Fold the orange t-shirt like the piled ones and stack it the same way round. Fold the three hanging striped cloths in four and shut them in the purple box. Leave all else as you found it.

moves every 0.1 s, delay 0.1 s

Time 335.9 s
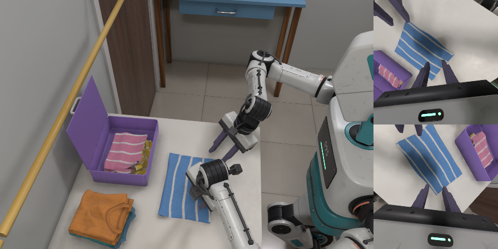C548 R529742432461592503448475582044e570696501 L511742392491596527550527418040e549700310

R499501492495515496500e494496489 L493500506494514497500
R498501492496515496500e495489490 L493500505495514497500
R498501491496514496500e496487491 L493501505495514497500
R499501491495514496500 L493501506495514498500
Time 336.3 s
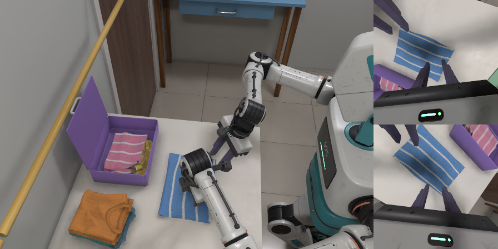C548 R528742428469595505469485594044e567692496 L508742394502598518529517406040e546698320

R499501491495515496500 L493501506495514498500
R498502491496515496500 L493502505494514498500
R498502491496514496500 L493502506494514498500
R499502491495514496500 L494502507495514497500
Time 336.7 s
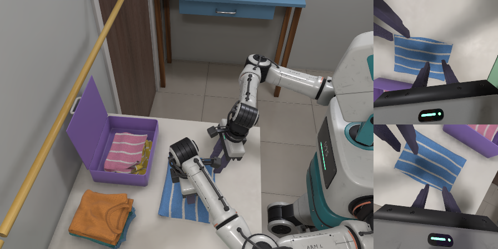C548 R527743424475597505489492599044e565693491 L505743397508599510511509401040e543695332

R499502490495515496500 L494503506495515497500
R498503490495515496500 L493504506494515498500
R498504491496513496500 L493503506495513498500
R499502494497508498500 L496501504497508499500
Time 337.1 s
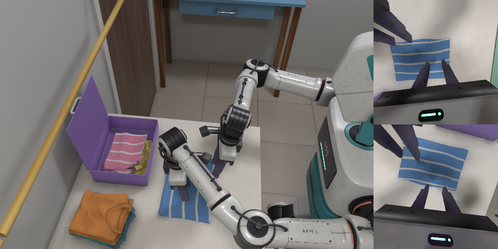C548 R527744419483599502512500599044e563695487 L502744400514599499488500401040e543693346

hold
R500500500
hold
hold
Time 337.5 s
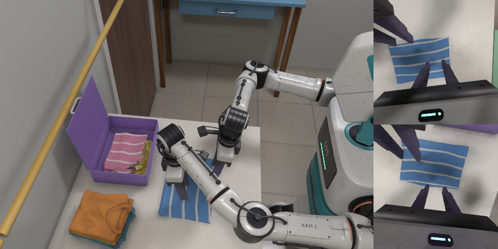C548 R527744419483599502513500599044e563695487 L502744400514599498487500401040e543693347

R501500500 L501500500 B501500500
R503500500 L503500500 B503500500
R504500499 L505501500 B505500500
R506500499 L506501499 B506500500
R508500499 L507500499 B508500500
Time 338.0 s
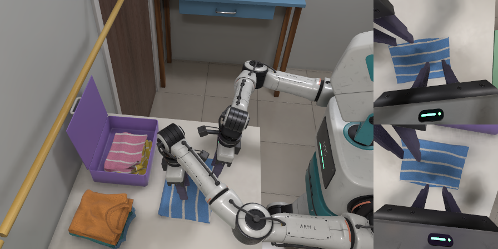C548 R527744419483598502513500599044e561695487 L502744400514599498487500401040e541693345

R509500499 L509500499 B509500500
R510500499 L511500499e500499490 B511500500
R512500498 L512500498 B512500500
R513500498 L513500498 B513500500
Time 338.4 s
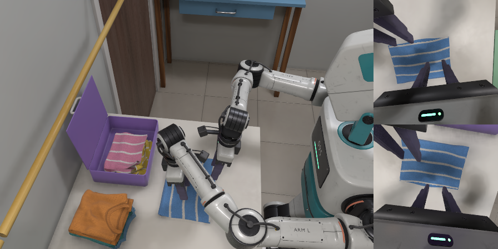C548 R527744419483598502513500599044e557695489 L502744400513599498487500401040e536693342

R514501498 L514500498 B514500500
R515500498 L515499498 B515500500
R516500498 L515500498 B515500500
R516500498e501496502 L515501498 B515500500
